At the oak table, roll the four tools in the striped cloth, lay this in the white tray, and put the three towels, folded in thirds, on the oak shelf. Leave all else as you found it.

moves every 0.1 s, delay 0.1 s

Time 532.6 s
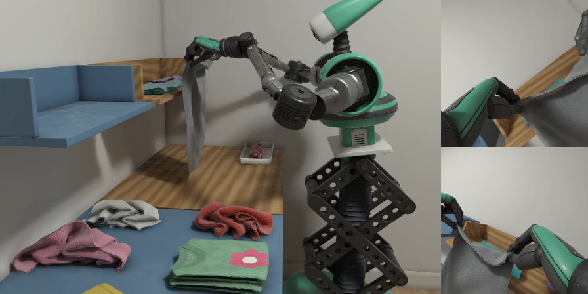C514 R484516668437561452434426492000t516539624i524548625m506546624r490543556l478542551e589533748 L475515613433567531561574472000t517462626i525447627m507449627r490457555l478458550e548542519

R500497500 L500496500
R500493500 L499491500
R500485501 L499483500
R499478501 L498476499
R498473502501501500500 L497470499
R498470501e493484496 L497467499
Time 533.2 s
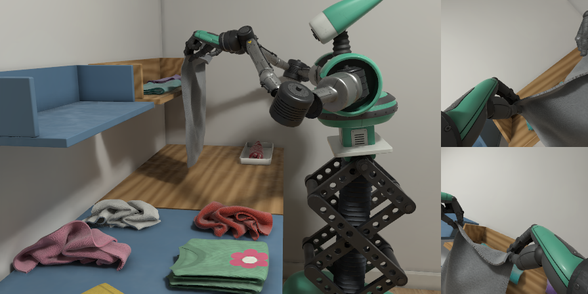C514 R483511669437561452434426492000t516539624i524548625m506546624r490543556l478542551e587531748 L475509613433567531561574472000t517462626i525447627m507449627r490457555l478458550e546540521

R498469501501501500500e492484495 L497466499
R498469501 L497466499
R498469501501501501500 L497466499
R497469502 L496466499
R496469501501501501500 L495466500501500501500
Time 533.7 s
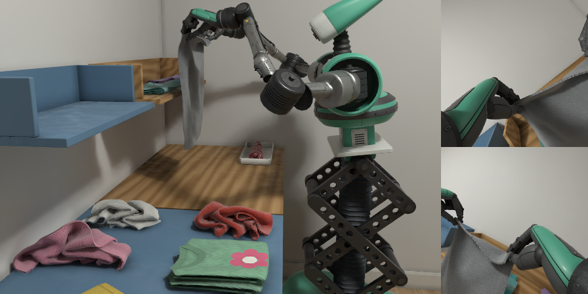C514 R482495669436562454434426491000t516539624i524548625m506546624r490543556l478542551e583524745 L473492612433567531561574472000t517462626i525447627m507449627r490457555l478458550e540532527

R495468501 L495467500501500502500
R495468501500501502500 L494467500
R495469500500501502500e491485491 L494467500501500502500e495481512
R495471500501501502500 L495469501501500502500
R496474500 L496473501
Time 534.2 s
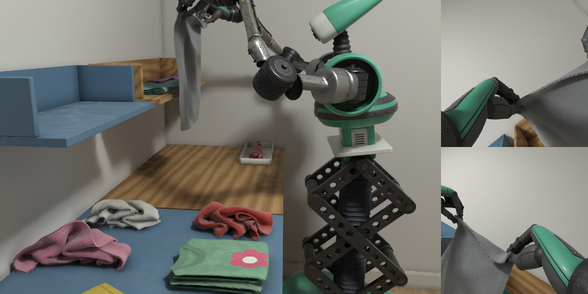C514 R479479670434561456435424492000t516539624i524548625m506546624r490543556l478542551e577517740 L470474613432566532560575472000t517462626i525447627m507449627r490457555l478458550e536523535

R497482501500501501500 L497481501
R498489501500501501500 L498488500
L499494500500500501500
hold
hold
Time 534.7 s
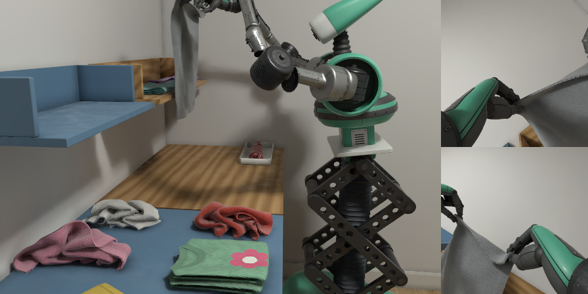C514 R477470670433560457436423492000t516539624i524548625m506546624r490543556l478542551e574513737 L468465613431565532559576473000t517462626i525446627m507449627r490457555l478458550e535518539

hold
hold
hold
hold
hold
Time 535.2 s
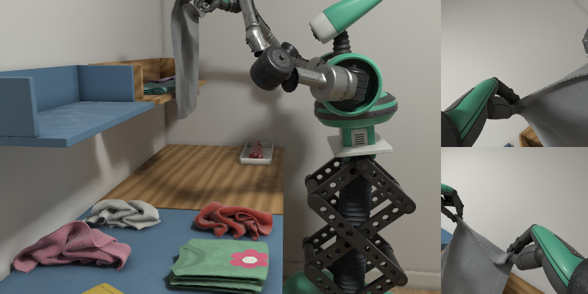C514 R477470670433560457436423492000t516539624i524548625m506546624r490543556l478542551e574513737 L468465613431565532558576473000t517462626i525446627m507449627r490457555l478458550e535518539

hold
hold
hold
hold
hold
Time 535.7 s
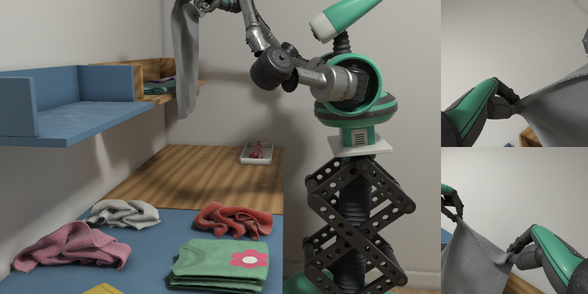C514 R477470670433560457436423492000t516539624i524548625m506546624r490543556l478542551e574513737 L468465613431564532558576473000t517462626i525446627m507449627r490457555l478458550e535518539

hold
hold
hold
hold
hold
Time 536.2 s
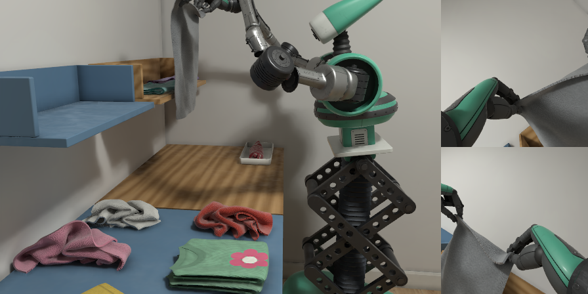C514 R477470670433560457436423492000t516539624i524548625m506546624r490543556l478542551e574513737 L468465613431564532558576473000t517462626i525446627m507449627r490457555l478458550e535518539

hold
hold
hold
hold
hold
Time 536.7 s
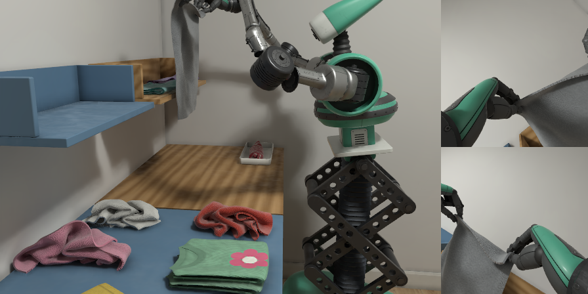C514 R477470670433560457436423492000t516539624i524548625m506546624r490543556l478542551e574513737 L468465613431564532558576473000t517462626i525446627m507449627r490457555l478458550e535518539

R498499500 L498500500
R494499501 L494500501
R487500502 L487500502
R480501503 L480500503
R475501503501501500500 L475501504
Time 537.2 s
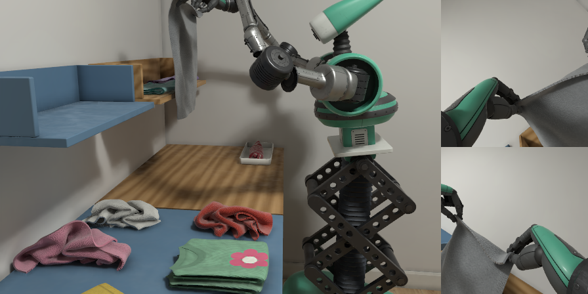C514 R473470671433560457436423492000t516539624i524548625m506546624r490543556l478542551e573513736 L464465613431565532559576473000t517462626i525446627m507449627r490457555l478458550e535518540

R473500504 L473501504
R473501504 L473501504
R473502504500501501500e488495487 L474501503
R473504504501502501500 L474503504500499500500
R474504504 L474505504
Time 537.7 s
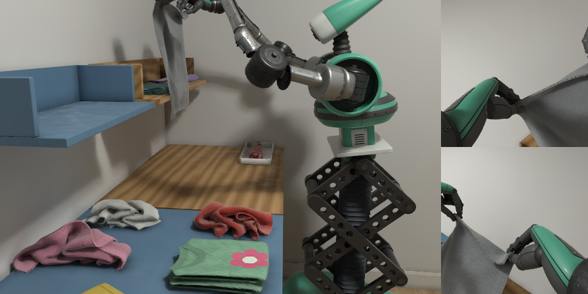C514 R460471673432561459436424492000t516539624i524548625m506546624r490543556l478542551e566512730 L452466615431565532559576473000t517462626i525446627m507449627r490457555l478458550e532517547

R474506504501502500500 L474507504499500499500
R474508504502502500500 L474508504
R475510503502502501500 L475509504500500499500e498494512
R476511503501502501500 L476511503500500499500e498494511
R477513504501502501500 L477513502499500499500e497499514
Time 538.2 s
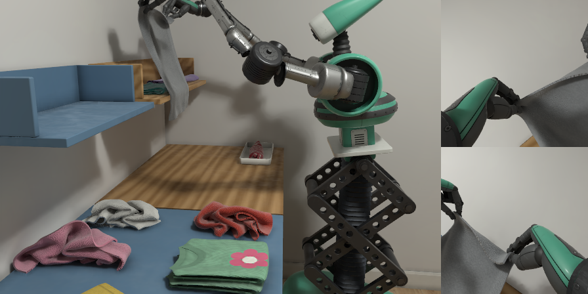C514 R446475675431562462436424491000t516539624i524548625m506546624r490543556l478542551e559512722 L437470618432567531561574472000t517462626i525447627m507449627r490457555l478458550e530515555

R478515503501502501500 L478515503499500499500e497501514
R479516503501502500500 L479517503499499498500
R480519503501502500500 L480519503
R483519502 L483519503499500499500
R485522502 L485522502499500498500
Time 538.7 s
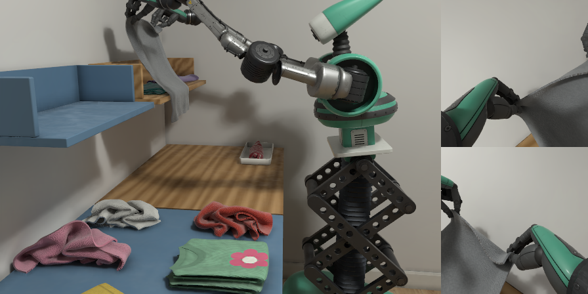C514 R434485677430562466436423492000t516539624i524548625m506546624r490543556l478542551e554514715 L425479620434569530563572471000t517462626i525447627m507449627r490457555l478458550e529515562

R487523503 L487523502
R488524502 L489524502500500499500
R490525502 L491525501499500499500
R493525501 L493526501
R495524501e501508505 L495525501
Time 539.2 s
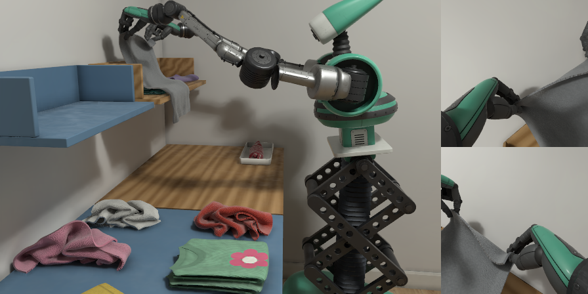C514 R427498678429562466436423492000t516539624i524548625m506546624r490543556l478542551e552520712 L418492620437572529565570470000t517462626i525447627m507449627r490457555l478458550e528519564

R497522501e503508506 L497522501
R499515500e501506504 L499515500
R500510500e500506502 L500509499
R500504500501500500500
L501501500
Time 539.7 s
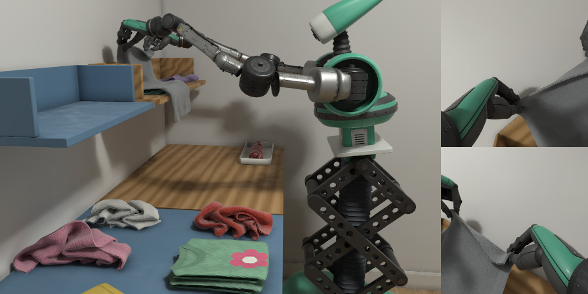C514 R426507678429562466436423492000t516539624i524548625m506546624r490543556l478542551e552524714 L417501621436572529565570470000t517462626i525447627m507449627r490457555l478458550e527525562

hold
hold
L500499500
hold
hold
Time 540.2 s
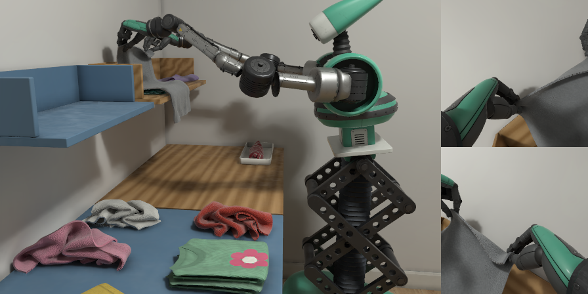C514 R426507678429562467436423491000t516539624i524548625m506546624r490543556l478542551e552525714 L417501621437572529565570470000t517462626i525447627m507449627r490457555l478458550e527525562

hold
hold
hold
hold
hold
hold
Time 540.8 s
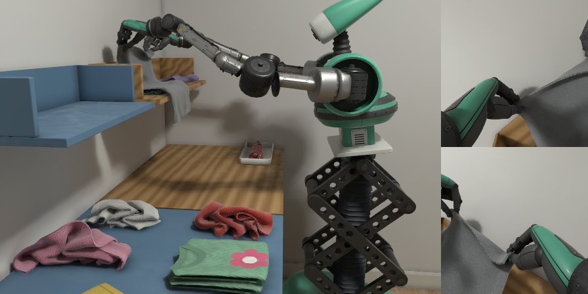C514 R426507678429562467436423491000t516539624i524548625m506546624r490543556l478542551e552525714 L417501621436572529565570470000t517462626i525447627m507449627r490457555l478458550e527525562

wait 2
R501501500 L501501500
R502504500 L502504499
R504509500499500500500 L505510499
R505512500 L507514499
R507515499499499500500 L509516499
R509515499499498500500 L510517498
